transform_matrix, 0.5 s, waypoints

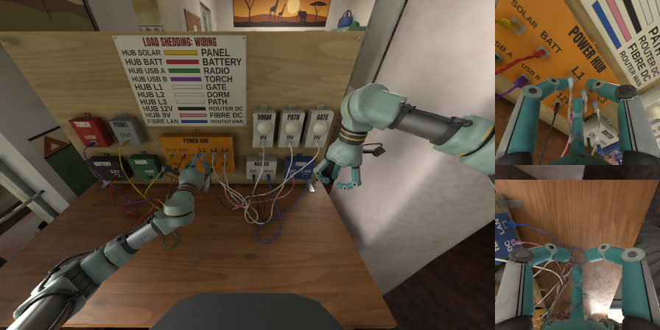R 498 -267 258, 0 0 -100, -87 50 0, 25, tips 0 -20 132, 18 10 132, -18 10 132. L 658 195 231, 100 -1 6, -6 -18 98, 32, tips 0 24 147, 21 -12 147, -21 -12 147. Base. Head 0 36. Camera 114 -1 608, 81 0 -59, 0 -100 0
right matrix: -0.501 -0.865 0.002 0.498 -0.865 0.501 0.003 -0.267 -0.004 0.000 -1.000 0.258; gripper: 0.025; thumb: 0.000 -0.020 0.132; index: 0.018 0.010 0.132; middle: -0.018 0.010 0.132
left matrix: -0.002 -0.062 0.998 0.658 0.984 -0.179 -0.009 0.195 0.179 0.982 0.061 0.231; gripper: 0.032; thumb: 0.000 0.024 0.147; index: 0.021 -0.012 0.147; middle: -0.021 -0.012 0.147
base: 0.000 0.000 0.000
head: 0.001 0.628

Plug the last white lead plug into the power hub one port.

right matrix: -0.499 -0.867 -0.001 0.492 -0.867 0.499 0.000 -0.274 0.001 0.001 -1.000 0.257; index: 0.017 0.010 0.132
left matrix: 0.257 -0.057 0.965 0.557 0.951 -0.165 -0.263 0.229 0.174 0.985 0.012 0.258; gripper: 0.033; thumb: 0.000 0.025 0.147; middle: -0.022 -0.013 0.147
